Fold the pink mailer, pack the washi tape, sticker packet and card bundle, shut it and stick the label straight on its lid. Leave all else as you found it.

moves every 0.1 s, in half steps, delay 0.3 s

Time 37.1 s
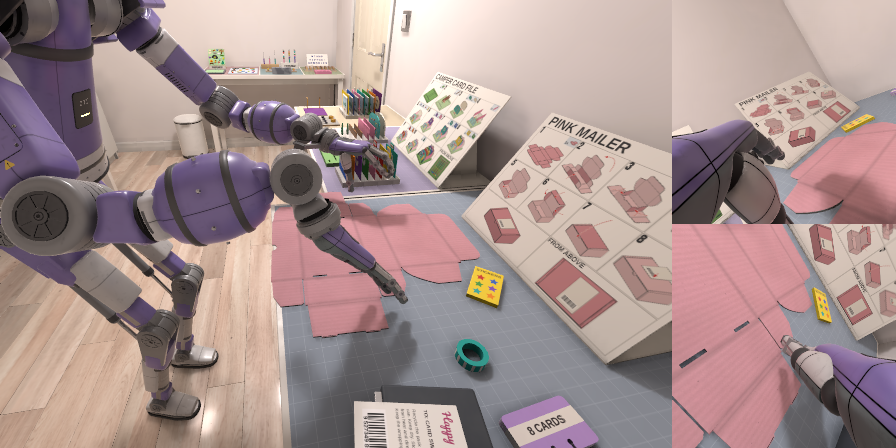C534 R504598337486591462594524523028t556604574i526640601m505653602r482645597e417555333 L525590434548583470422555528096t515512623i521399626m504395626r487394621e417560489

R503536503 L498538500
R500526502 L498526499
R498514500 L498514500
Ri501503496
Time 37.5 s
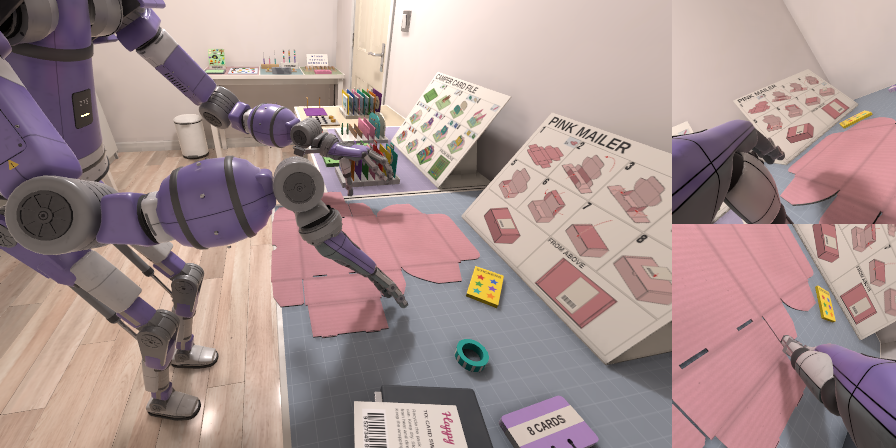C534 R505603337485591462594524522028t556604574i526640601m505653602r482645597e418556335 L525596434548583470421555528096t515512623i521399626m504395626r487394621e417560488

hold
Ri502502496 Lt501501500
Ri502503496 L500508498
R491504498i503503495 L492508492t501501500
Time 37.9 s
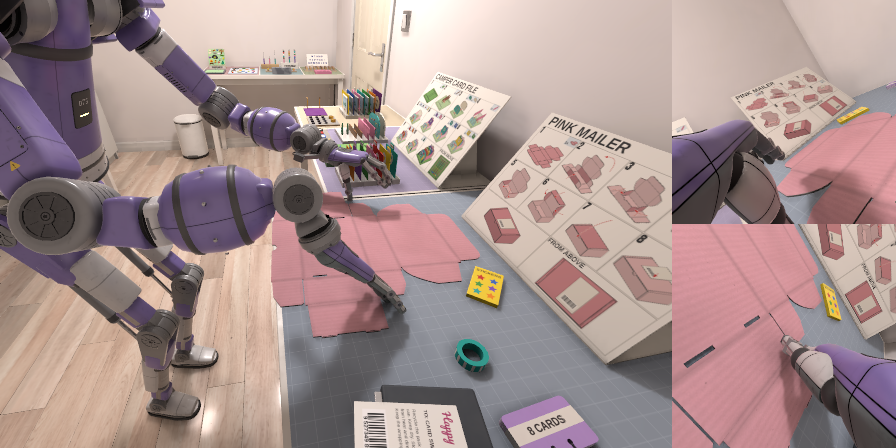C534 R505605338486592462595523523029t556604574i525642599m505653602r482645597e417557335 L524597434547583470421555528096t514511623i521399626m504395626r487394621e417560488

R480506494i503503495m499500500 L482508486t501501500
R469506491i503502496 L471508482t503503500
R460504487i502501496 L461508480t504504499
R448504481 L446508478t504506499
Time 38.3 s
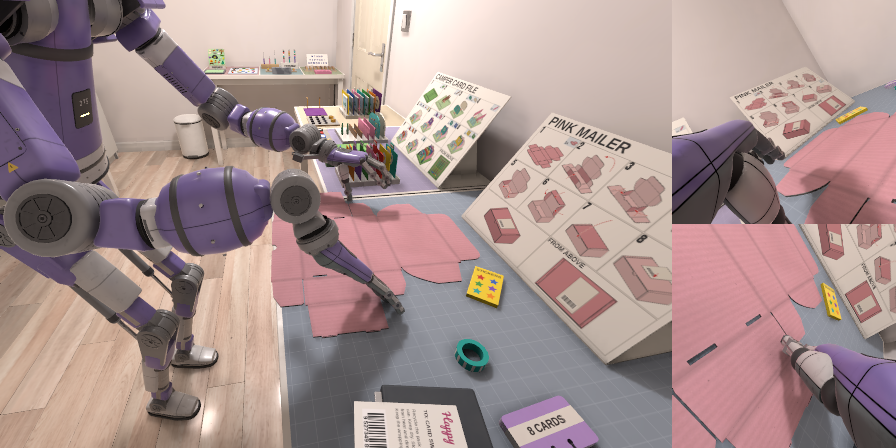C534 R503605337487592462595523523030t556604574i526644597m504654601r482645597e415557334 L523597433547583470421555528096t513509624i521399626m504395626r487394621e415562487

R441502477i502500497m501499501 L435508478t504507498
R437502476i501498500 L433508477t504508498
R439502477i501500500m502498502 L435508478t504510497
R451502483i500500501m502498503 L445508482t504510497
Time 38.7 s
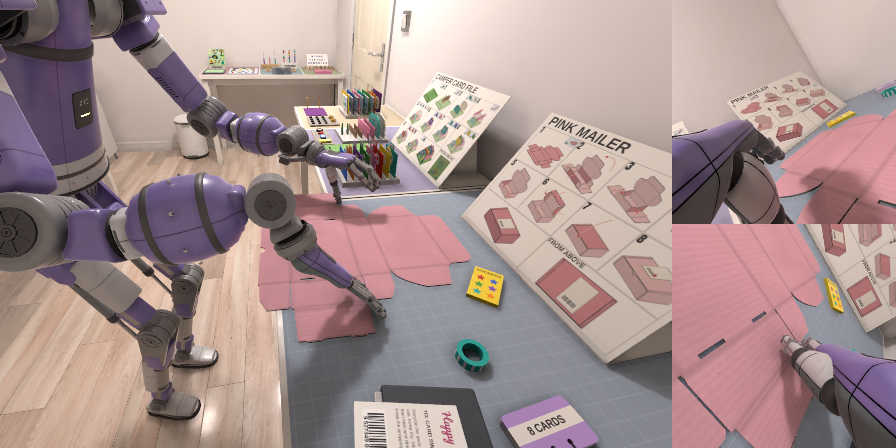C534 R493606334487592462595523523031t556604574i528645593m503655600r482645597e405560328 L512597428548583470422555528095t514507624i521399626m504395626r487394621e404568485

R462500486i499500502 L458508485
R477500491m501497504 L477508491t503509497
Ri499498503m501498502 Lt502509497
hold
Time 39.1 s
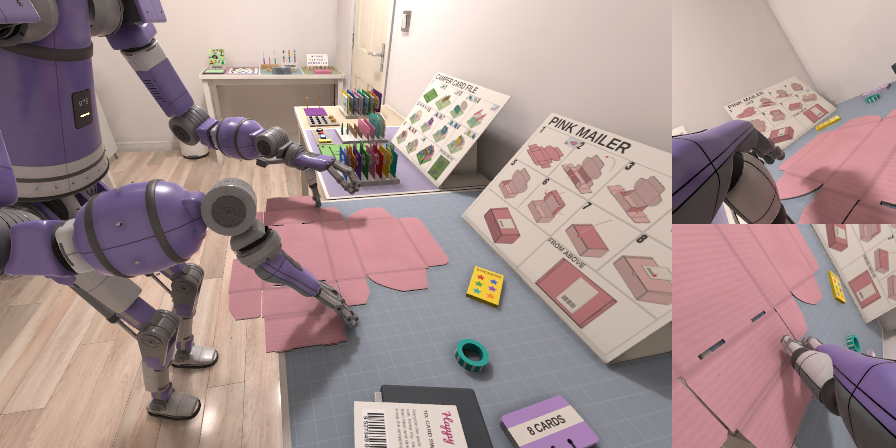C534 R482606330487592462595523523032t556604574i528645593m504655600r482645597e395560323 L501597424548583470422555528096t516510624i521399626m504395626r487394621e394572482

Rm501498503
Ri499498503m501496504 L498506500
R502490500m501497503 L501488504495498503500
R502478501500500502500m501498502 L506470507489494507500
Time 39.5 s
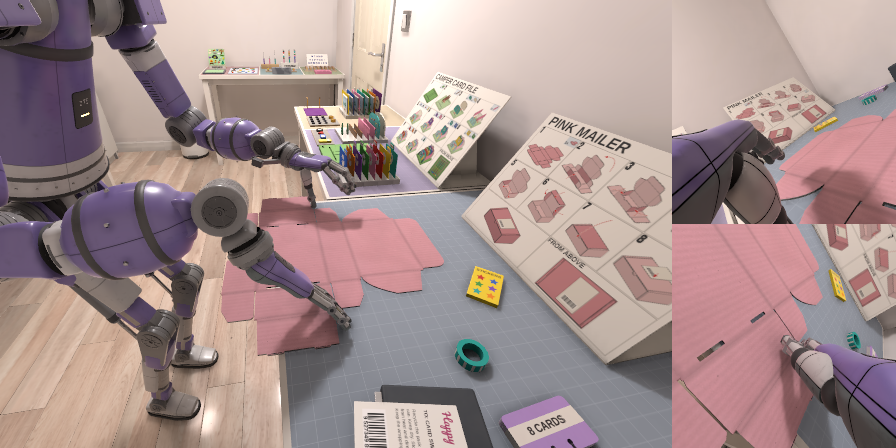C534 R481606329486592462595523523031t556604574i527645594m505655600r482645597e394560322 L500597424548583470422555528096t516512623i521399626m504395626r487394621e393572482

R494474510504500499500m500498502 L509462510484490512500t499500500
R483480516507498494500m499500499 L505474513480488519500t498495502
R470492523512496491500i500501500m499501499 L504482516474488522500t498494502
R462504529514496489500 L503486514474488522500
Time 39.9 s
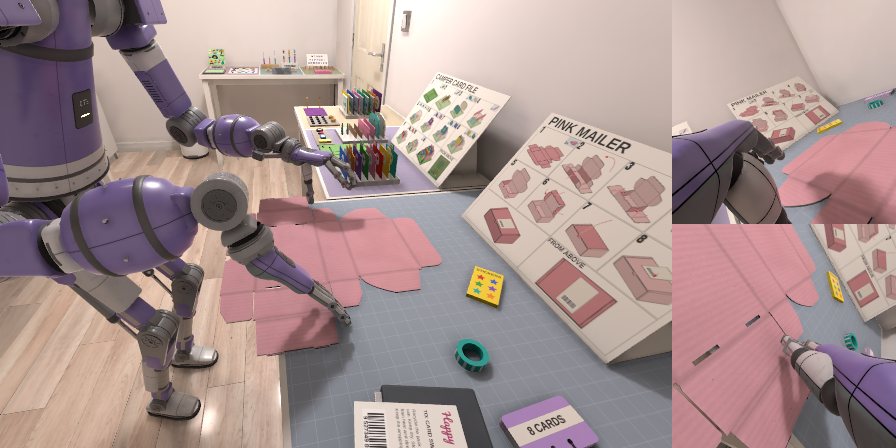C534 R481602330487592463595523523029t556604574i527643597m505652603r482645597e394560321 L501592425544583466417552521096t517518621i521399626m504395626r487394621e393572481

R458510532514498489500m500501499 L503490514474486522500
R458512530516498488500i500501499 L503492514476486522500
R460512530516496488500i500501498 L502492516476486522500
R456512531516496488500 L504490516477486524500
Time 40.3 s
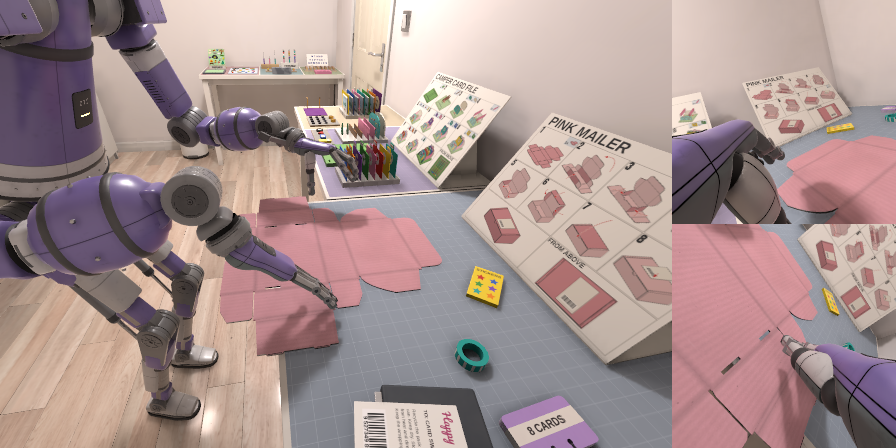C534 R473602337495596472595513527030t556604574i527644597m504653602r482645597e383561320 L501589428533582454408539503096t515512623i521399626m504395626r487394621e395572480

R456512531516496488500 L503492514477486524500
R460512530516498488500i500501498 L501492514476486522500
R460512530516498488500i500501498 L501492514474488522500
R458512530514496489500 L503492514476488522500e512496507
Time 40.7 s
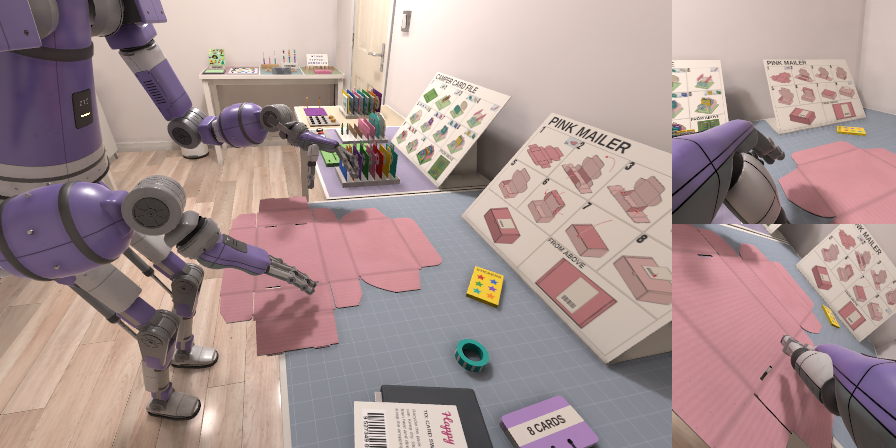C534 R464604344505599484595500531029t556604574i526642598m504653602r482645597e369561320 L501587431525578442403522488096t515512623i521399626m504395626r487394621e396572478

R458512532514496489500 L503494514476486522500e512494518
R460512530516496488500 L503496514476486522500e509496510
R458512530516496488500 L503494514474486522500
R458514530516496488500 L503494512474486522500
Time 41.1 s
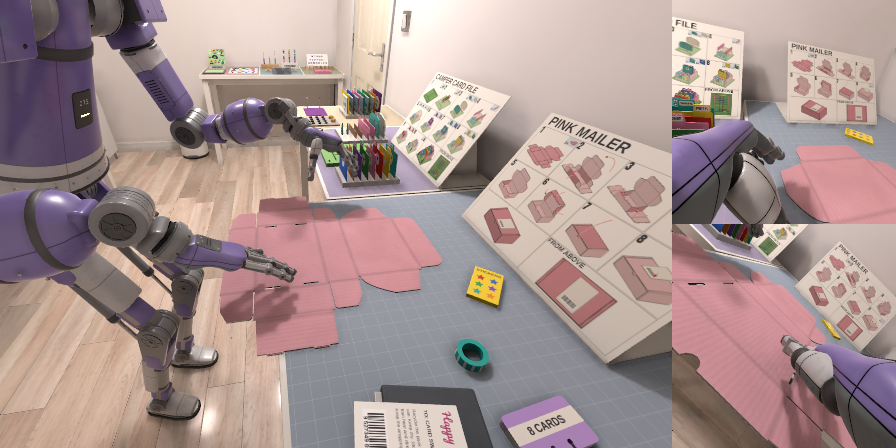C534 R456607351515599495594488532028t556604574i526641600m504653602r482645597e356560322 L501585433518570431403502476096t515512623i521399626m504395626r487394621e398572479

R458512530516496488500 L502496510476488522500
R458512530516498488500 L502498508476488522500e509496504
R458514532516498488500 L502498508476486522500e510494516
R460514532514496489500 L502498510476486522500e509496510
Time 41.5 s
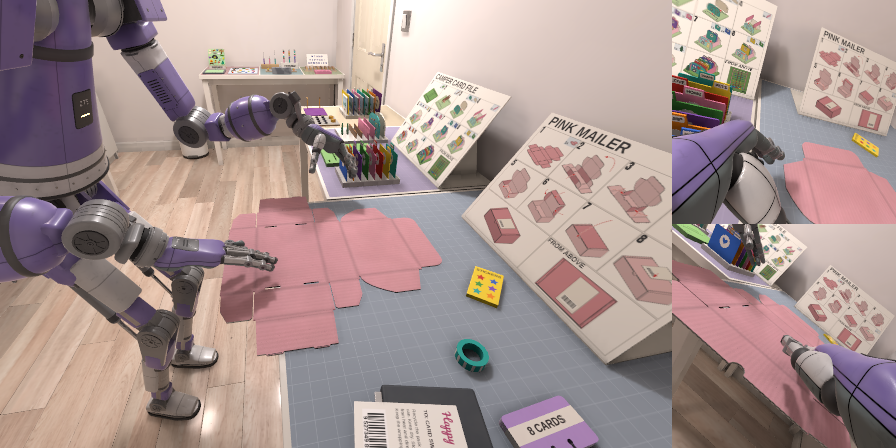C534 R447609359524597508591475533028t556604574i526641600m504653602r482645597e344556324 L502583435515558420407480468096t515512623i521399626m504395626r487394621e400571478

R465514527512496491500 L502498510476488522500
R469518524511498493500 L504498507476488522500
R476520520509498494500 L503502505477486524500
R483520516 L503502503477486524500e506496501
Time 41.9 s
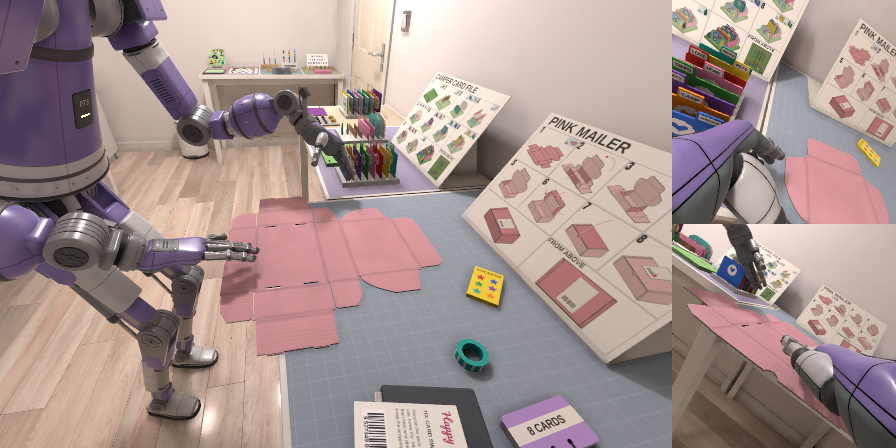C534 R439612366532593518588464532028t556604574i526641600m504653602r482645597e337552324 L502582437515545412416458465096t515512623i521399626m504395626r487394621e402571479

R489520513 L503502503474486522500e505494513
R493522514502500500500 L503502503474486522500
R494520512 L503504503476488522500
R494520510 L504504501476488522500
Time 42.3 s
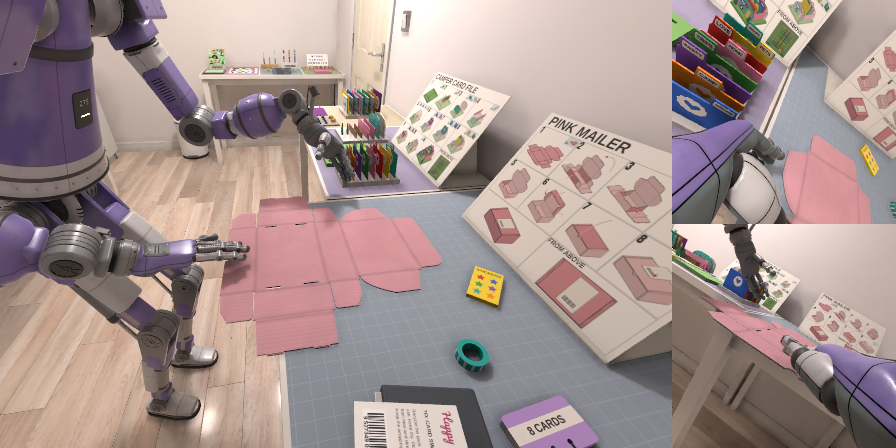C534 R434616370535591522586460531028t556604574i526641600m504653602r482645597e335551325 L503582438518530406430438466096t515512623i521399626m504395626r487394621e403570479

R497518505 L504504499476486522500e505498503
R500516500 L502506500476486522500e503496514
R500516500 L502506501476486522500
R500516500 L504506499474486522500
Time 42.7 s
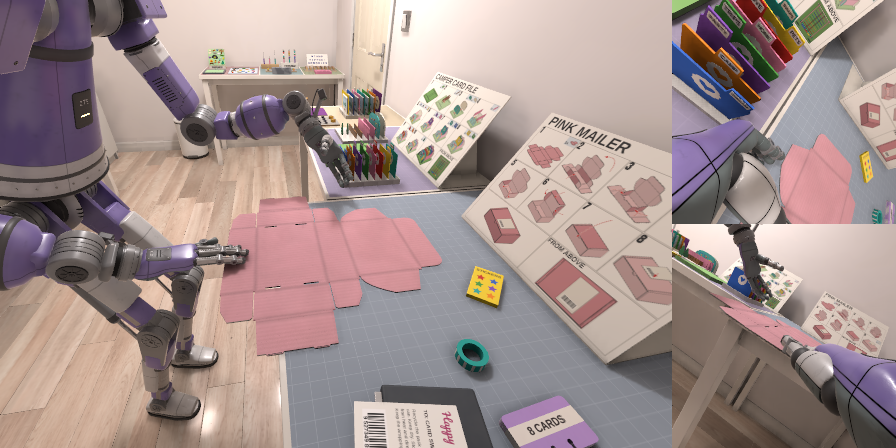C534 R434620372535591523586459530029t556604574i526641600m504653602r482645597e336553326 L504582438523516404445421473096t515512623i521399626m504395626r487394621e404570478

R500514500m500499501r500500501 L503508497474488522500e504500501
R500514500 L503508497476488522500e503496512
Rr500499502 L502508501476486522500e501498504
Rm500498502 L502512500476486522500
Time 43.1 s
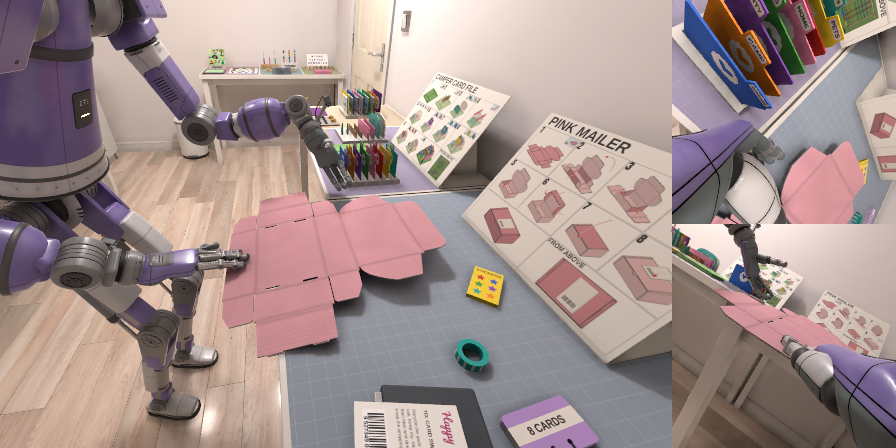C534 R433624372535591523586459530029t556604574i526641600m505654601r482646596e337554326 L505583438531502405462409485096t515512623i521399626m504395626r487394621e405569479

Rm500498503r499500500 L501524498483490516500
Rm500499502r500500499 L501530498488494511500e500500498
Rm500499502 L500522500e499500506
R500502500r500499501 L500508502499498502500
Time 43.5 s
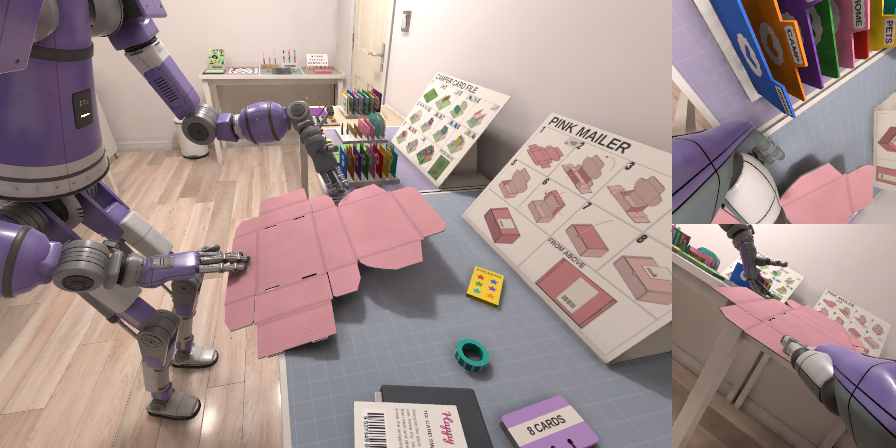C534 R434625372535591523586459530029t556604574i526641600m504653602r482645597e338554326 L506586438540493409477403497096t515512623i521399626m504395626r487394621e405570478

Rr500500501
hold
L501500496
L508500482
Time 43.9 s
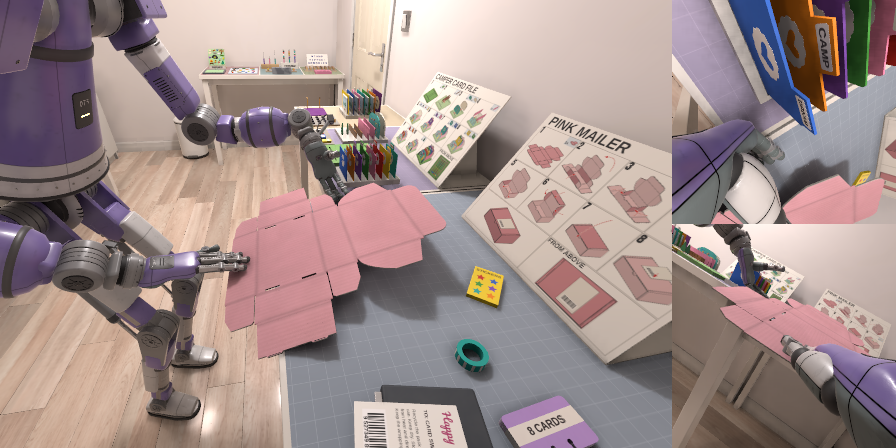C534 R433625372535591523586459530029t556604574i526641600m504654602r482645597e338554326 L506588438542491410480402500096t515512623i521399626m504395626r487394621e405570479

L517500465e517494494
Rm500499501 L521498458e521490501
L519500459e521490503
Rm499499500 L519500457e522490499
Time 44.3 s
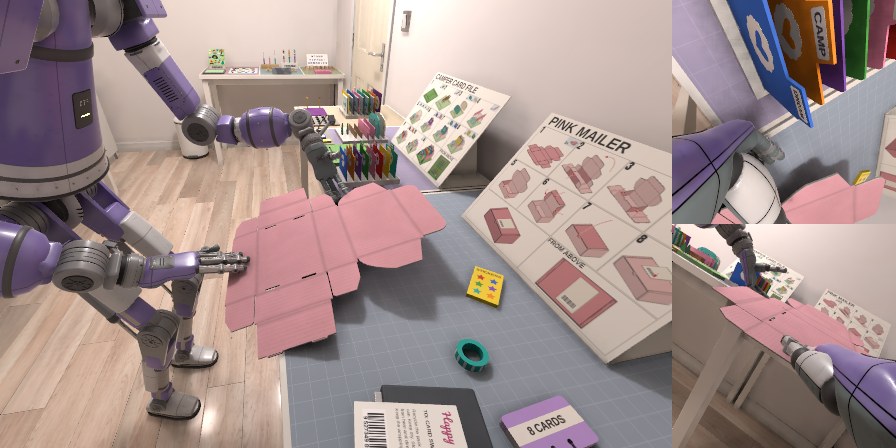C534 R433625372535591523586459530029t556604574i526641600m505653602r482645598e338554326 L508588434542491410480402500096t515512623i521399626m504395626r487394621e407569477

R502498500m499500500 L519500457e522492491
R507490503 L519500459e524490488
R515480505r501497503 L517502459e523490493
R524474507m500499501 L511498477500502500500e516492498
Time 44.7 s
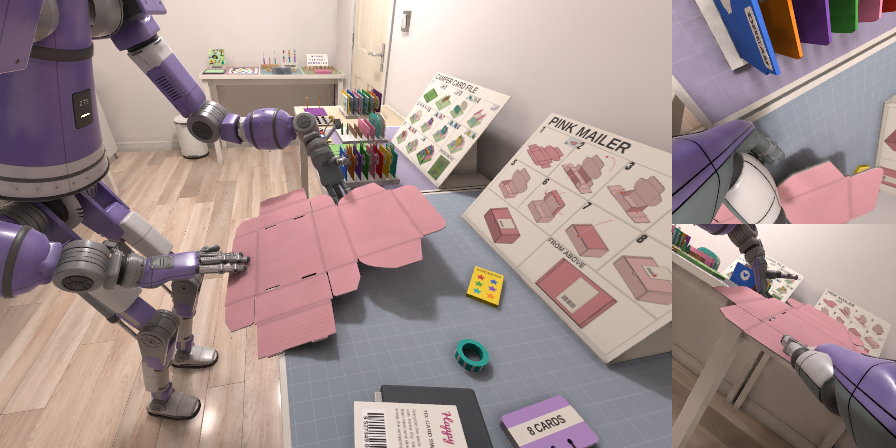C534 R434624372535591523586459530029t556604574i526641600m504654602r482645598e338554326 L512588424542491410480402500096t515512623i521399626m504395626r487394621e411567477

R533472509r500501499 L503500493501502498500
R557472514 L498498500501502498500i500495498
R579476521 Li500496499
R590478524r500501498 L500500500501502498500i500495499
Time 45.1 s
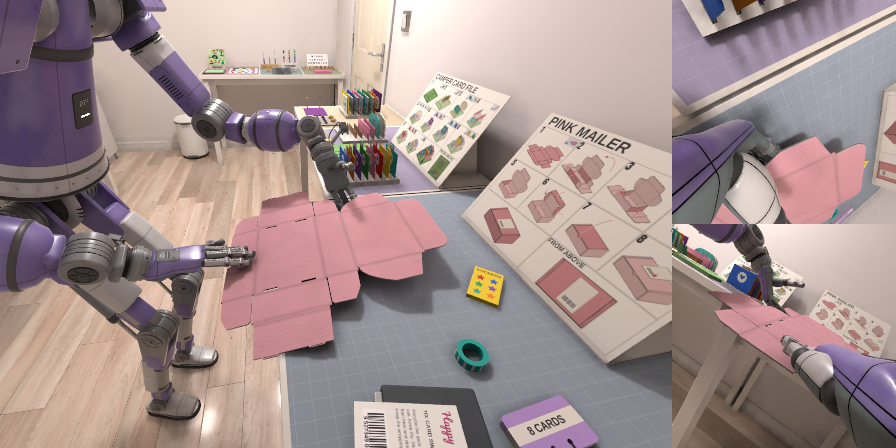C534 R439619373535591523586459530028t556604574i526641600m504653603r483643600e339556328 L515588419541491409479402500096t515512623i521399626m504395626r487394621e415565476

R587482523e567544532
R576494517e562536529 L500498498502502500500i501497499
R557508516r500501498 L500498498502502500500i500499500
R533520511 L500498500501502498500
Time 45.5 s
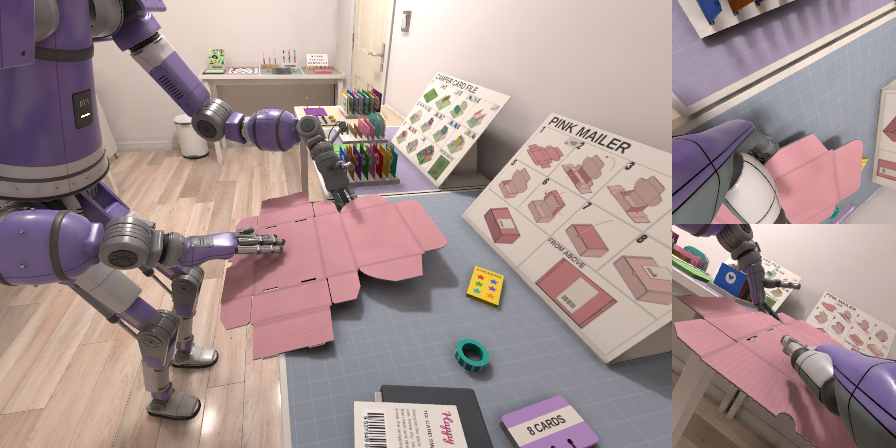C534 R457615378535591523586460530028t556604574i526641600m504653603r483644599e352566334 L514588419540492409478403499096t515512623i521395624m504395626r487394621e415565476

R515530505 L498500500
R507534503r499502497 L498498499500502498500
R505534503 L498496499501504496500i500502501
R502524501m501500500r498501498 L493486496506512488500
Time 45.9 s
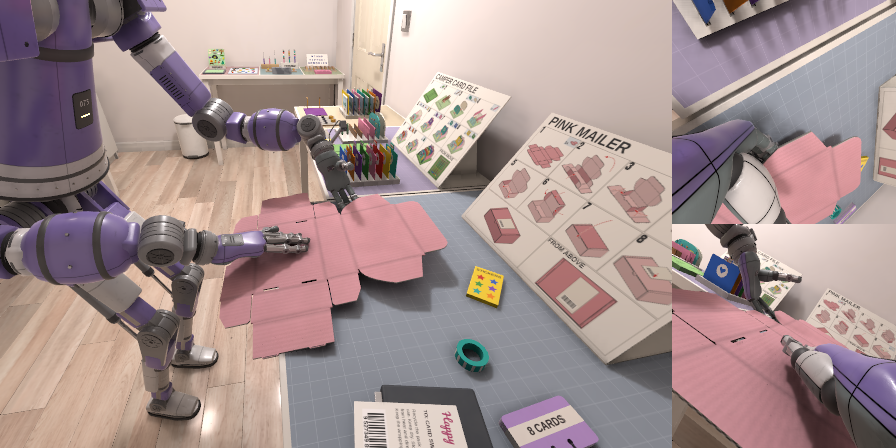C534 R466618380535591523586459530028t556604574i526641600m504653603r483644599e360569337 L514588419539492408477403498096t515512623i521393624m504395626r487394621e415565476

Rr498501498 L488474493510522481500i500503501
Ri501501498r498500499 L484470491509526477500i500503501
Ri501501498r498499500 L482472492507526476500
Rr498499500 L480472492507526476500r500501501
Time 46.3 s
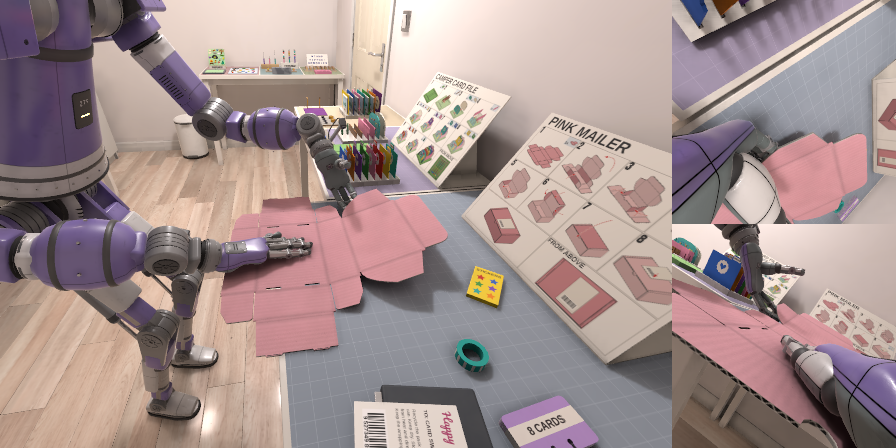C534 R467622380538590523585456530030t556604574i526643598m504655601r483647596e361569337 L512585418529493405468405497096t515512623i521394624m504393625r488393621e415565478

Ri501500498m501498503r498499500 L475472491507526476500m499502500
Ri502500498m501497503r498499500 L470474493506522472500r500502501
Ri502500497m501498503r498499499 L463476492505518470500r500503501
Rr498500498 L458478489507514470500m500502500
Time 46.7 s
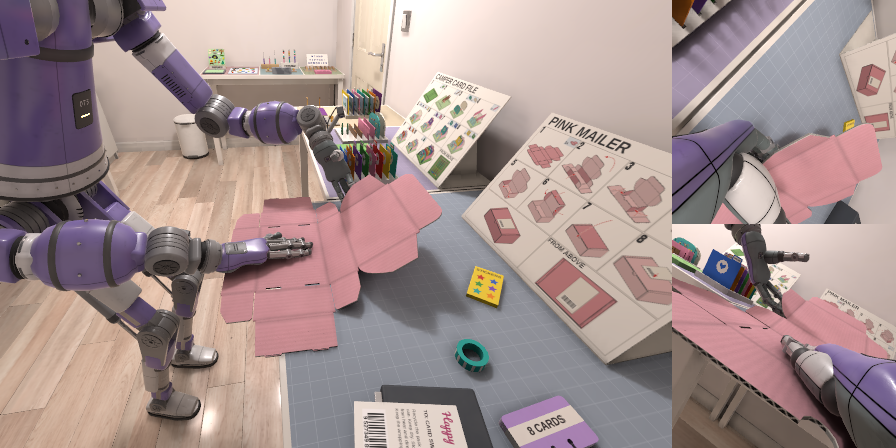C534 R467622380538590523585456530031t556604574i526643597m504655600r483647595e362570337 L507579416510495401451413499096t515512623i521396625m504393625r488392621e416564481

Rr498501496 L456482488507510468500
Ri501502496m501495506r499497502 L452488487504506466500i500498499r500504501
Ri500499500m501494506r499497503 L450492487506504466500m500502501
Ri500501500r499497504 L449498485506504466500i500497499
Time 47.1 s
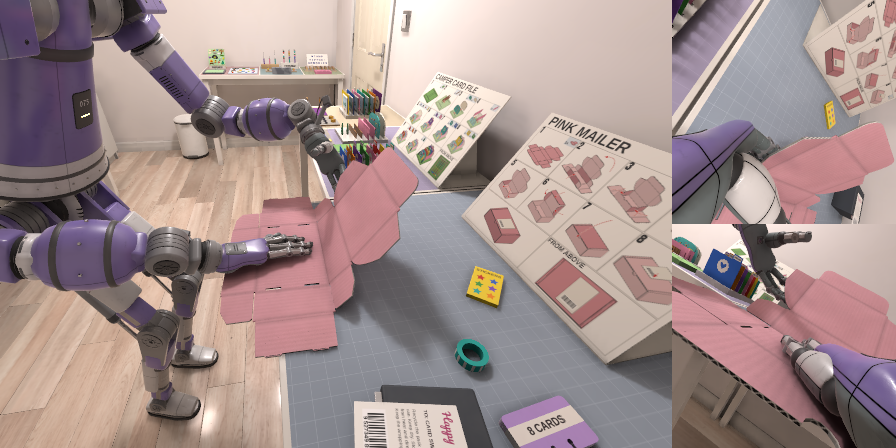C534 R467622380537590523585457530032t556604574i527644594m504657598r482648591e362570337 L498575415498501400431427501096t515512623i521397625m504394625r487392622e409566484

Rm501494506 L449504483506504466500i501495498m500502501r500505501
Ri499501501r500497504 L447508484507502468500
Ri499499503m502495505r501497504 L449512483507502470500i500498499r500505501
Ri499498504m502495505r501497505 L451518483507502470500
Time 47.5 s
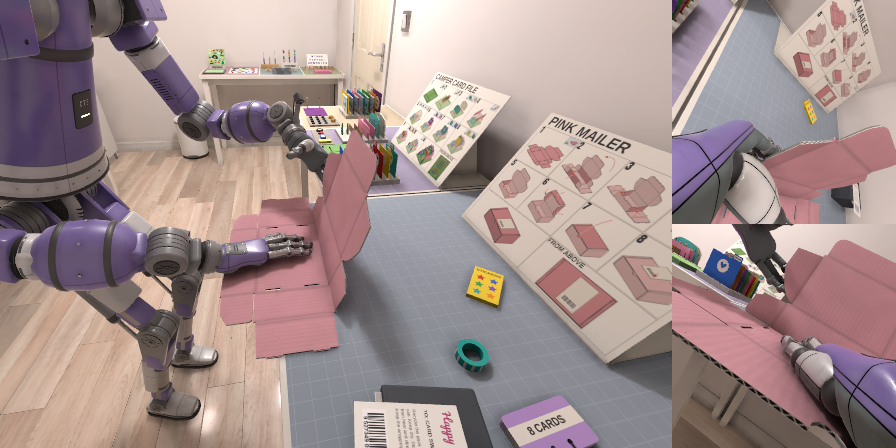C534 R467622380537590523585457530032t556604574i528646593m504655599r481647593e362570337 L487574412497508400414448499096t515512623i521397625m504395625r487393621e397570487

Rm502496505 L451524483508502472500
Ri500498502r501496506 L453528484508502473500m500499500
Rr501495506 L456532486509502475500r499503501
Rm502494507r501497504 L462532488507502478500
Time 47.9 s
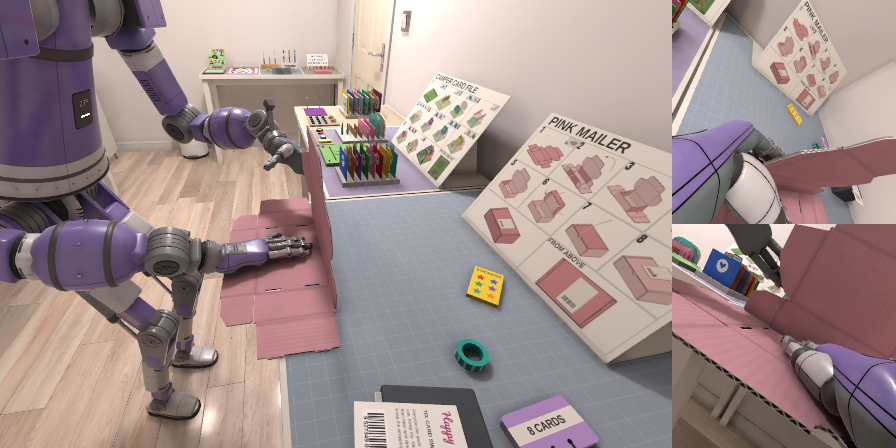C534 R467622380538590523585457530031t556604574i527645595m504655599r481647594e361570337 L476577409499515401405470497096t515512623i521399626m504396626r488394621e385572487

Rm502494507r501496505 L467534489508502480500
Rm502493508 L473532490506502482500r498502501
Rr501495506 L478530493505500487500
Rr501494506 L489520496503500493500
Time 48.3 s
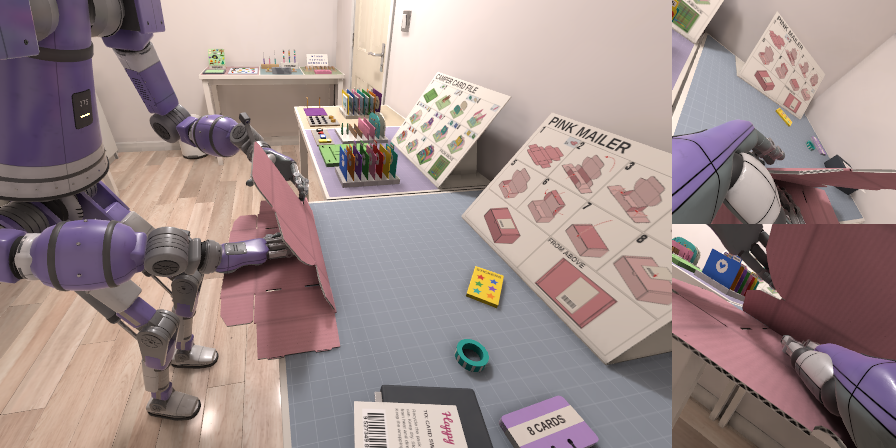C534 R467622380538590523585456529031t556604574i527644596m505654600r482647595e361570337 L468583407501521402401490496096t515512623i521399626m504395626r489395622e377572489

Rm501493508r501494507 Lr498501500
Lr498500500
hold
Rr501494507 L504502501499500504500r498500500
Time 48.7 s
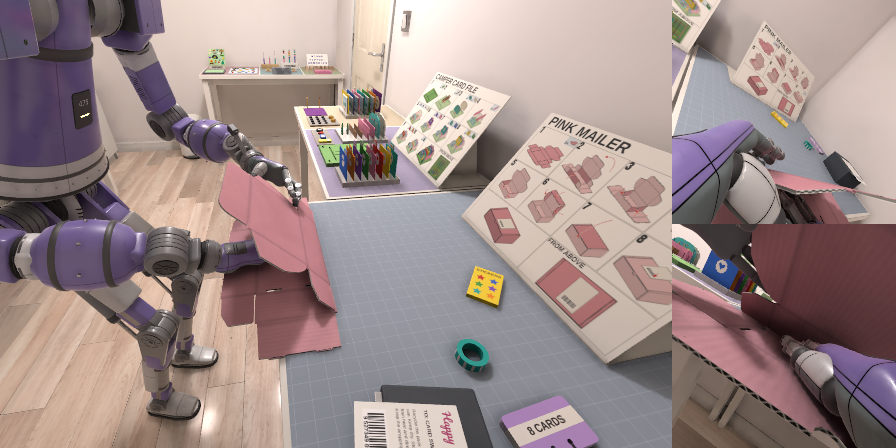C534 R467622380538589523585456529030t556604574i527644597m505654601r482646596e361570337 L465586406503523403400497497096t515512623i521399626m504395626r488396622e376571490

L524484507496500517500r498500500
L546466514491500531500
Rr501493507 L556460522488498536500
L556464530488498536500r499500500
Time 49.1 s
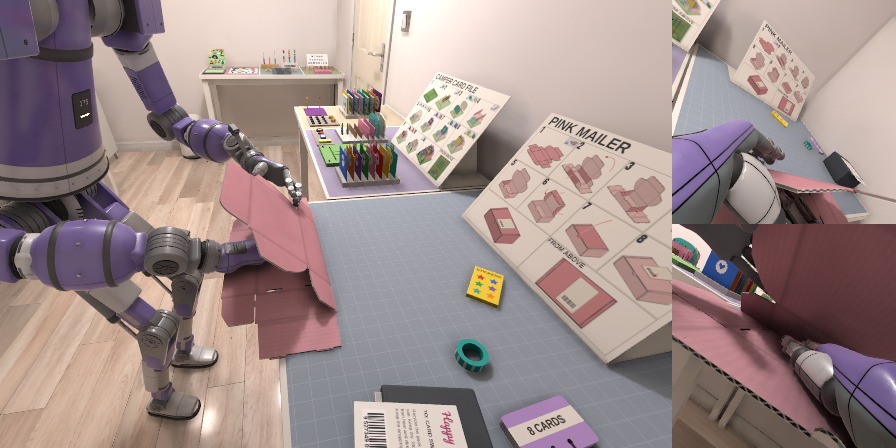C534 R467621380538589523585456529030t556604574i527643597m505654602r482646596e361570337 L467585406501522402400492497096t515512623i521399626m504395626r487395622e377572489

Rm500493507 L555472543488498536500
Rr500493507 L554480557490498535500
L540488573493498530500
R494510499 L523492583495500522500t500499501i500499500m500502500r501503500
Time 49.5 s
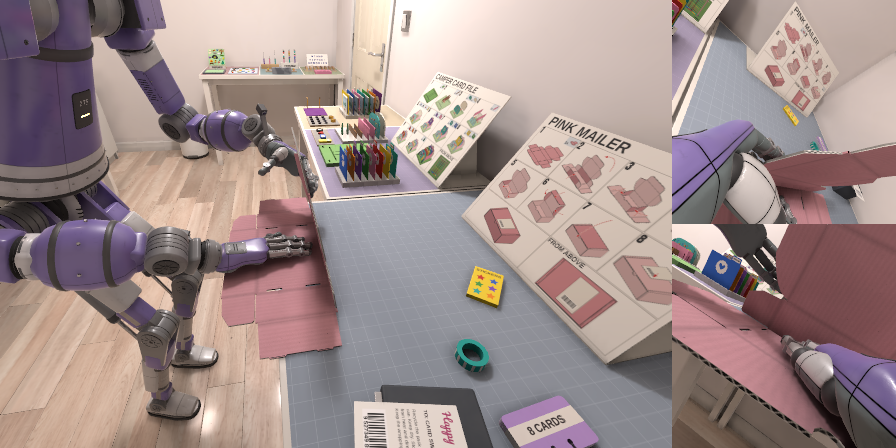C534 R467621380538589523585456530030t556604574i527643597m505653602r483645597e361570337 L479576413498512401406465498096t515512623i521399626m504395626r486394621e388571490

R491488496m500494506r500493508 L508500570503510505500t500493502i500505500m500507500r501509500
R486462493 L494506546512520489500t500489501i500508499m500511499r501511500
R470450484497498507500 L489508525516526482500t500494502i500501500m500500499r501504500
R452452478497498507500m500503497r500502497 L487510507518526479500t500485502i500503501m500502500r500502500
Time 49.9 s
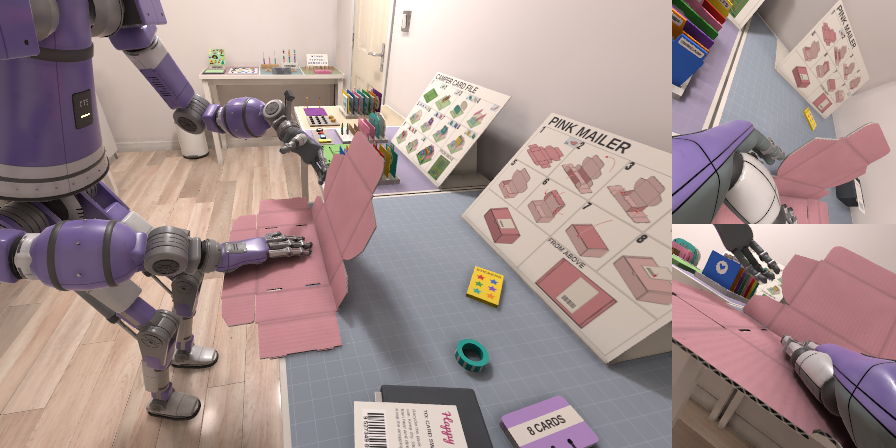C534 R466620380537590523585457530028t556604574i527643597m505651605r482643599e361569336 L485575429494509401413451501096t515510624i521401626m504398626r487398622e394566498

R429466476498498509500m500506494r500506494 L487510497517526477500t500500499i500502499m500504500r500502500
R414482473496498509500r500506494 L488510493517526477500t500504498i500502499
R407490472496498509500 L488510491517526477500t500504498i500500499
R407492472496498509500 L487510489517526477500t500494500i500503500m500503500
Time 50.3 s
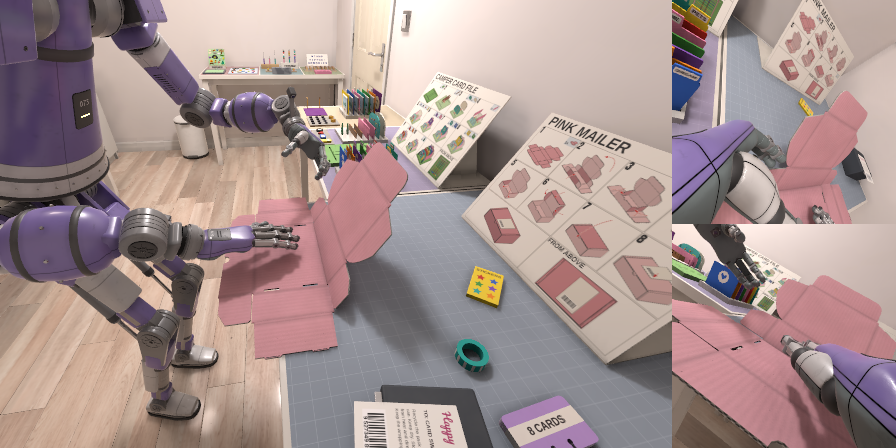C534 R456611376532592522587462532028t556604574i527643597m505651605r482642601e351564332 L481577432477524406408464513076t515496626i521407626m504404625r487405621e397563501

R409492472496496509500 L489510488518524479500t500481501i500511501m500506500
R407492472496496511500 L489510488518524479500t500498500i500501500m500501500
R409492472496498511500 L489510486518526479500t500506499i500496499m500497500
R407494472496498509500 L488508484517526477500i500494499
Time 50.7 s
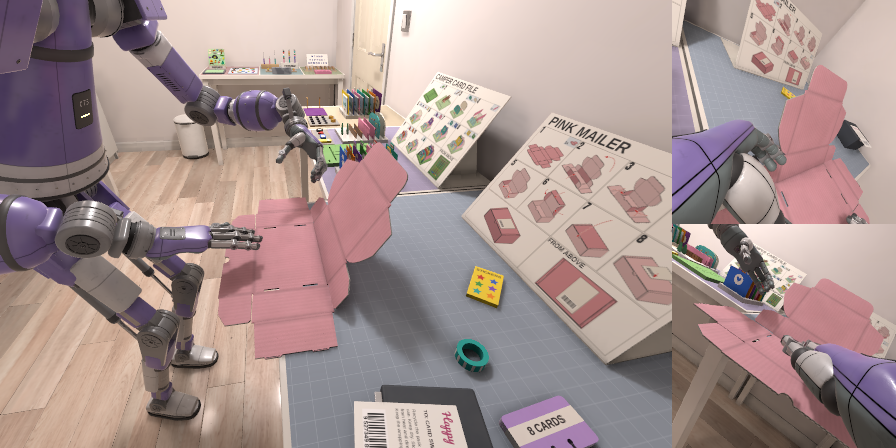C534 R435608370526595519588469535030t556604574i527643597m505653602r482645598e335551324 L478580430465541416407477527068t515494625i521411626m504409625r487406621e401562501

R409504472496498509500 L490508484515526478500i500497500m500498500
R422520473496498509500 L492508481516524480500
R452552480 L494508481517524477500
R485580489 L493508479517526477500
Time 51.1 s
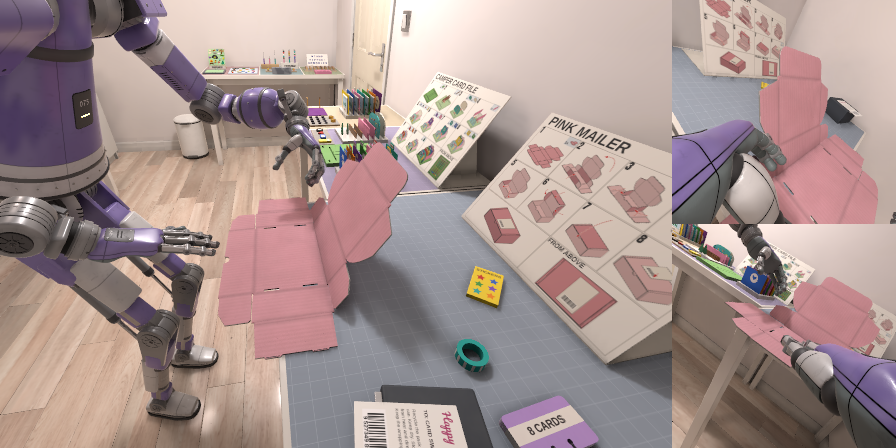C534 R415607363519597517590476537030t556604574i527643597m505653602r482645598e324534319 L475583427458557430411488543077t515499624i521407625m504407625r487406621e406560501

R526572498 L495508477518526479500
R550552505 L496508472517526477500
R538524505 L497508470515526478500
R513506503 L499506469516524480500
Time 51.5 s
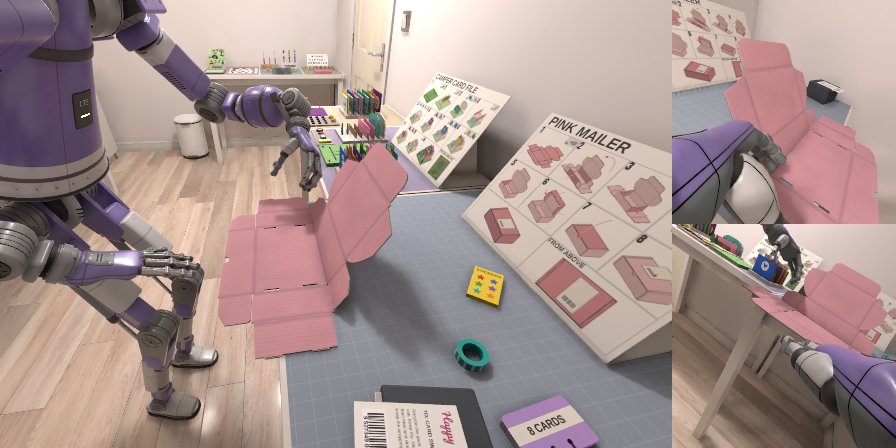C534 R410621361516597516590478537030t556604574i527643597m505653602r482645598e327536317 L474585423457572446419495559078t515500624i521407625m504407625r487406621e411559499

L503506467517524477500
L504506464517524477500
L504506462517526477500
L504506462516526480500
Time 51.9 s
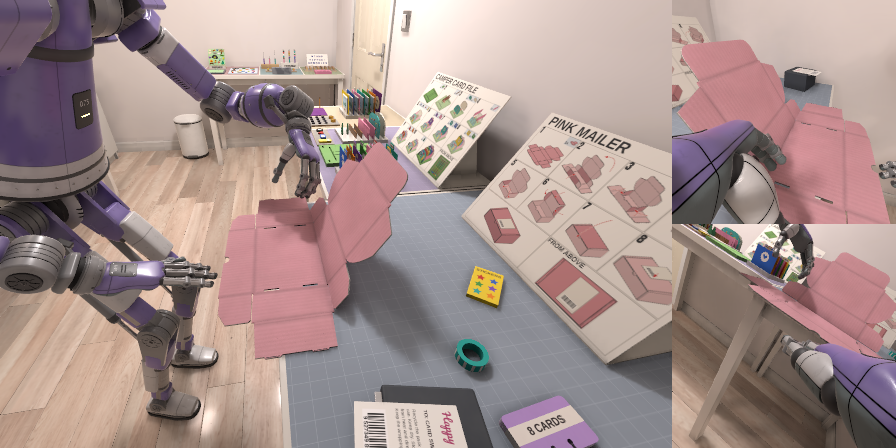C534 R416624361516597516590479538030t556604574i527643597m505653602r482645598e331541318 L474587417462585464432500573078t515500624i521407625m504407625r487406621e417558494

L505508462516524480500
L505508462517524477500
L504510462517526477500
L504516464515524478500
